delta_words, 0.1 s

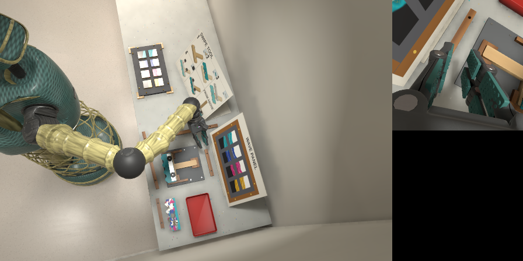R 137 1505 459, 29 77 -56, -89 0 -46, 24. Base. Camera 1601, 7 94 33, 100 -7 0

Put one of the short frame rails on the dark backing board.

R right 25 down 3 near 43 cw 8 B500500500
